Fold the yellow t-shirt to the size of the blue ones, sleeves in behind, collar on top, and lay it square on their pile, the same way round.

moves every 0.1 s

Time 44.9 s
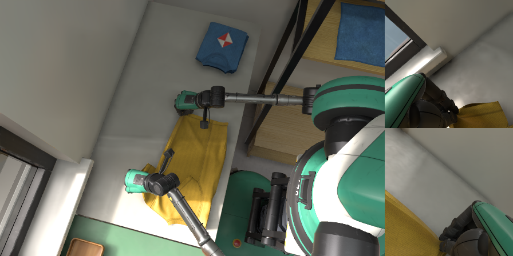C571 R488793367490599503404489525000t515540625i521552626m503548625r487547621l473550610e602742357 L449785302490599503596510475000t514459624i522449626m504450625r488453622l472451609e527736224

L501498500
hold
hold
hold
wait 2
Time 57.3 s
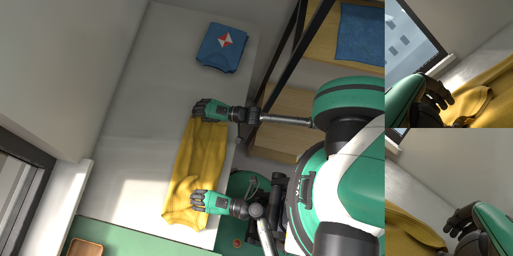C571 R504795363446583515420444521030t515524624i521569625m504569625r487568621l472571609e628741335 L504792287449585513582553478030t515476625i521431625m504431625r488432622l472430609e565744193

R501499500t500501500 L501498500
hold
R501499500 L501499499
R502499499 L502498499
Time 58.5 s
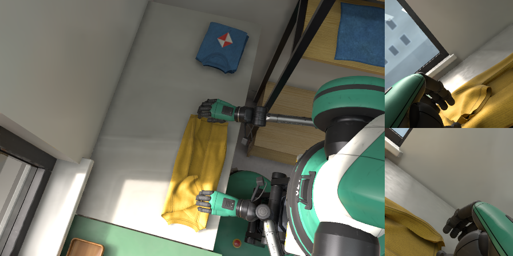C571 R510792361446583514420445521029t515525624i521568625m504569625r487569622l473571609e633738334 L510790286450585514583552478029t515475624i521431626m504431625r488431622l472429609e567743191

R504491499500500499500 L504491499
R503491499 L504491499499500499500
R502494499 L503494499
hold
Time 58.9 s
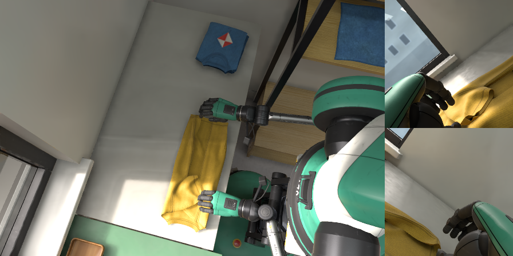C571 R511789361447584514419445521029t515525624i521568625m504569625r487569622l473571609e636737334 L511787285450586513583551478029t515475624i521431626m504431625r488431622l472429609e568742190

hold
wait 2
Re499501496
hold
R500500500e498502491
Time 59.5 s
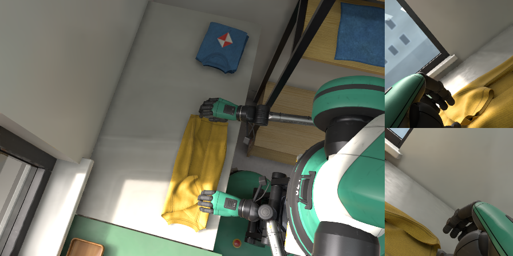C571 R511789361447584514419445521029t515525624i521568625m504569625r487569622l473571609e635737333 L511787285450586513583551478029t515475624i521431626m504431625r488431622l472429609e568742190

Re498502489
hold
R501500501t500499500i500502500m500501500r500502500l500502500e498502491 Lt500501500i500499500m500499500r500499500l500499500
R499497502500497498500t500498500m500502500r500503500e499501503 L500495501500503499500t500502500r500498500l500498500
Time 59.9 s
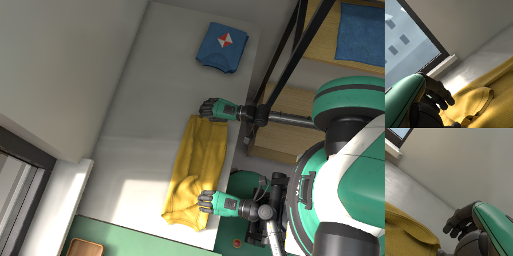C571 R511789361447584514419445521029t515525624i521569625m504569625r487569622l473571609e634738329 L511787285450586513583551478029t515475624i521431626m504431625r488431622l472429609e568742190

R497491503500492495500i500502500l500502500e502497526 L500489502499506498500
R496488505500489494500e502492542 L500486504499508497500
R495489505499488494500e500489548 L500486506499508496500
R495490505499488494500e497486550 L500487507499508496500
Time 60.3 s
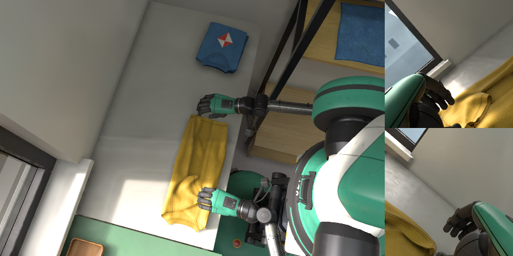C571 R510786363453588506413452509033t515523624i521571625m504571625r487572622l473573609e635735344 L512782287456588517582547468031t515476624i521431626m504430625r488429622l472428609e565741186

R496490505499488494500e494482551 L500488508498508496500
R495490504499488494500e491478552 L501490508498508496500
R494492504500488495500e487475551 L501492509499508497500
R495494504500487495500e483472550 L502494510499510497500
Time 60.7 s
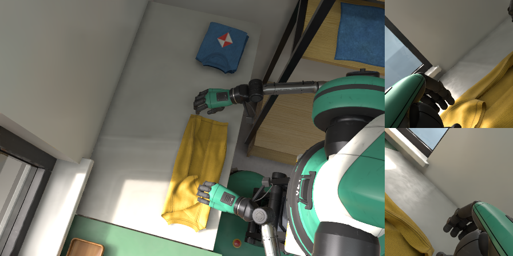C571 R509783364460592498409460493033t515523624i521571625m504571625r487572622l473573609e631726366 L512778291463591519580542457031t515476624i521431626m504430625r488429622l472428609e561740185

R495495503501487495500e480467548 L502494512497513497500
R494495503501488495500e476464545 L502496513496516496500
R494495503502488496500e472461541 L502496514496517496500
R495497503502487496500e471462535 L503497516496517496500
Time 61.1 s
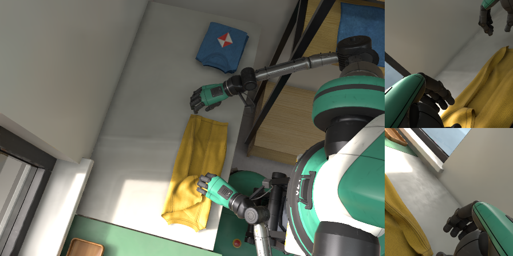C571 R508781365468595493409467474033t515523624i521571625m504571625r487572622l473573609e622711386 L514776297472594521570535438031t515476624i521431626m504430625r488429622l472428609e553738185

R496497504502487496500e475472523 L503497519496516497500
R496497505502488495500e483489510 L503498521496516497500
R496496503502488495500e490502502 L504497522496517496500
R496497502501488496500e491510498 L505498524496517496500
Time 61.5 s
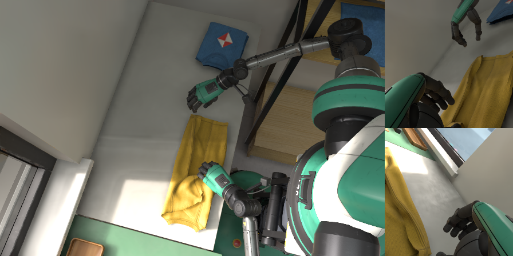C571 R506780367476597491413474458033t515523624i521571625m504571625r487572622l473573609e614705392 L516775305482596520554527420031t515476624i521431626m504430625r488429622l472428609e541737190

R500500500500500500500 L499500497501498501500
L497502486502490502500
hold
hold
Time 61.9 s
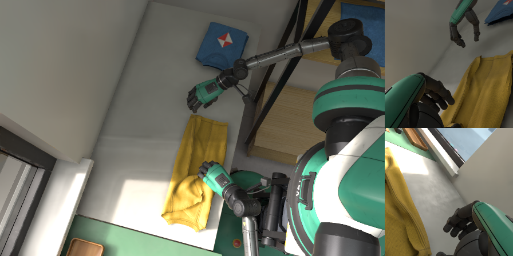C571 R507780367476597491413474458033t515523624i521571625m504571625r487572622l473573609e614705392 L516775305481596520555528421031t515476624i521430626m504430625r488429622l472427609e542737190

hold
hold
hold
hold
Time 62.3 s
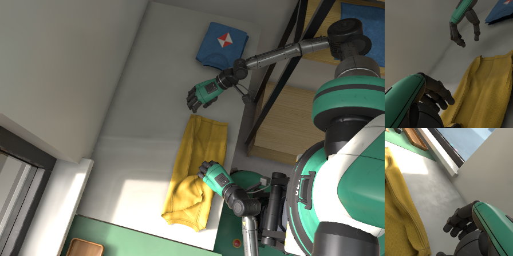C571 R506780367476597491413474458033t515523624i521571625m504571625r487572622l473573609e614705392 L516775305481596520555527421031t515476624i521430626m504430625r488429622l472427609e542737190

R501500500e515537475
R501500500e520551463
Re513540467
R501500500e505532471
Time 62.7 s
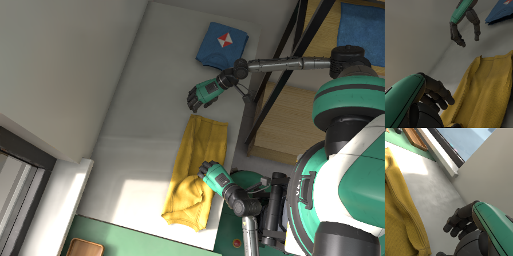C571 R506780367475597491413474458033t515523624i521571625m504571625r487572622l473573609e619720380 L516775305481596520556528422031t515476624i521430626m504430625r488429622l472427609e543737190

R501501500e503532468
Re499530466
R501500500e495528465
R501501500500500499500e492526464
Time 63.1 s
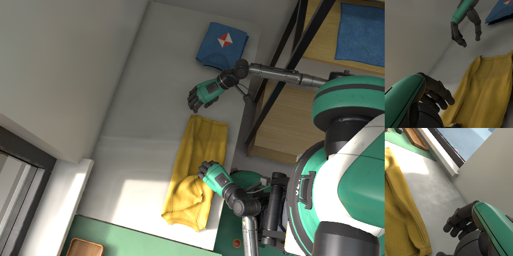C571 R506780367475597491413474458033t515523624i521571625m504571625r487572622l473573609e619733366 L516775305481596520556528422031t515476624i521430626m504430625r488429622l472427609e542737190

Re488525463
R500500499e486523462
R501500499e484520462
Re487512474 L500499500
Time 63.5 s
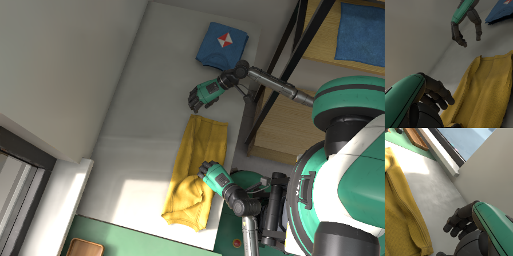C571 R507780367476597491413474458033t515523624i521571625m504571625r487572622l473573609e613743349 L516775305481596520556527422031t515476624i521430626m504430625r488429622l472427609e543737190

hold
R500500500
hold
hold
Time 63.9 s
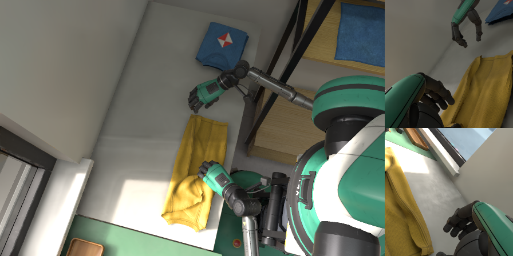C571 R507780367476597491413475458033t515523624i521571625m504571625r487572622l473573609e612744347 L516775305481596520556528422031t515476624i521430626m504430625r488429622l472427609e543737190

R498500501501495499500 L501500506499505499500
R497499501501490498500 L502500512498509498500
R496499502501488497500 L502499516498510498500
R497500503502489497500 L503499516498510498500
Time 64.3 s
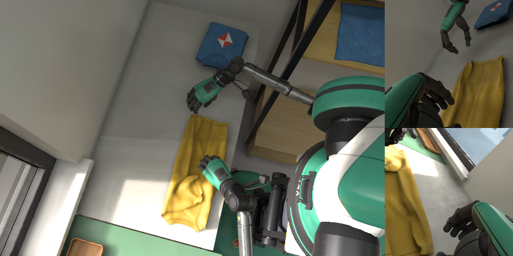C571 R506780368481598490419478446033t515523624i521571625m504571625r487572622l473573609e609743352 L517775310486597520546524414031t515476624i521430626m504430625r488429622l472427609e538737193

R497499502502489497500 L504500516498511498500
R498499501502489497500 L504499516498511498500
R498499501502488497500 L504499517498510498500
R497500501502488497500 L503499518498510498500
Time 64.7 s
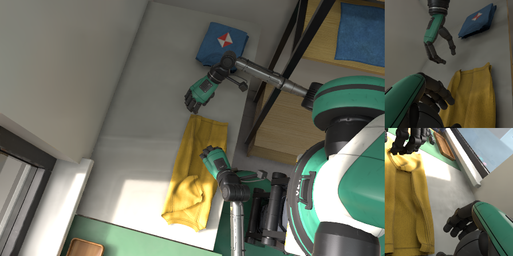C571 R505780368487599491429484431033t515523624i521571625m504571625r487572622l473573609e603741359 L519775317491598518532520407031t515476624i521430626m504430625r488429622l472427609e531735200

R497500501502489497500 L503499519498510498500
R498499501502489497500 L503500519497510498500
R498499500501489497500 L504500519497511498500
R498500500501489497500 L504499519498511498500
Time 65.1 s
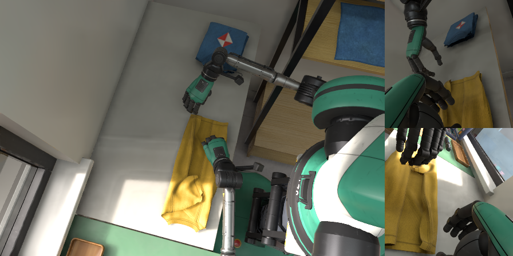C571 R504781369493599492441489420033t515523624i521571625m504571625r487572622l473573609e597739364 L521775326496599515517515403031t515476624i521430626m504430625r488429622l472427609e524733209

R498500499502490498500 L504499520498510499500
R499500499503491498500 L505500521497510499500
R499501499502491499500 L505502522497510499500e488491527
R499502499502492499500 L505504524497509500500e490491529
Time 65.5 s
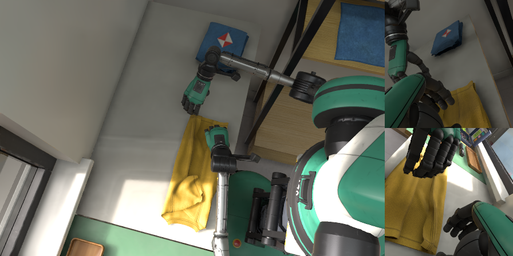C571 R504781368496600494453493412033t515523624i521571625m504571625r487572622l473573609e592737367 L523776335499599510502510401031t515476624i521430626m504430625r488429622l472427609e519730220

R499503499502492499500 L505505525497509500500
R500504500502492499500 L506506526497510500500
R500504499502493499500 L505507525497510500500
R500504498502493499500 L505508523497510500500
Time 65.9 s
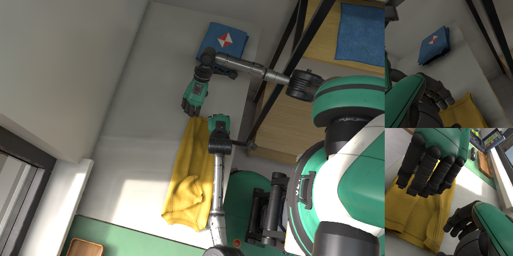C571 R504783368499600497463497407033t515523624i521571625m504571625r487572622l473573609e589736368 L525779346501600505487505401031t515476624i521430626m504430625r488429622l472427609e517726234

R499504498502492499500 L505508521498509500500
R499505499502493499500 L505508520498508501500e501489528
R500505499502495500500 L504509517498506501500e499487525
R501506498501497500500 L503509515499503500500e503492520
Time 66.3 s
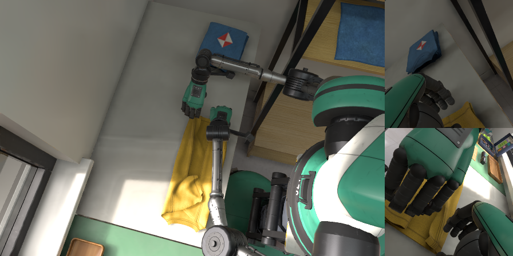C571 R504785368500600500472500404033t515523624i521571625m504571625r487572622l473573609e586735369 L527783354500600501476501403031t515476624i521430626m504430625r488429622l472427609e518722247

R501508498 L503511513500501500500
R500508498500499500500 L504511512500501500500
R500509499 L504512510500501500500
R500509499500499500500 L503512509500501501500
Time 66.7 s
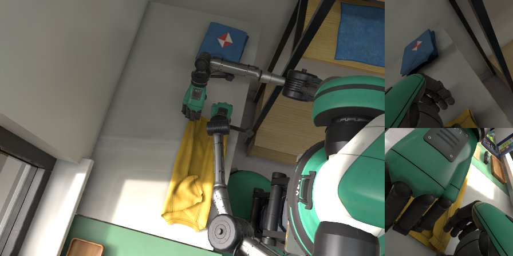C571 R504789367500600500474500404033t515523624i521571625m504571625r487572622l473573609e586735368 L529789359500600500475500403031t515476624i521430626m504430625r488429622l472427609e522721254

L502508506
L500502502500501500500
hold
hold
